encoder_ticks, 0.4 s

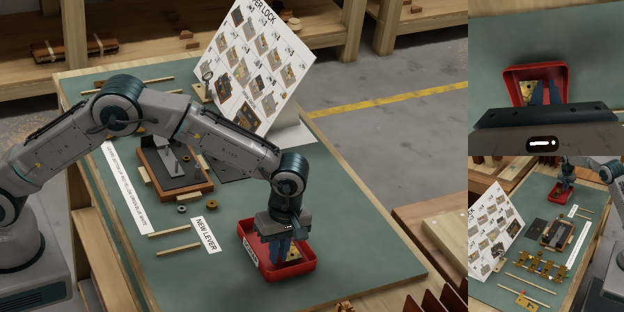R joints 31 40 -5 73 4 67 -123, 565 -339 927, -1 1 -100, -100 5 1, 11. Torso joints 438. Base. Camera -87 -1337 2104, 37 70 -61, 90 -43 6
2403,2506,1994,2879,2090,2815,644,11,438,0,0,2048

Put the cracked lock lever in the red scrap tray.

2403,2511,1995,2887,2090,2801,644,24,438,0,0,2048
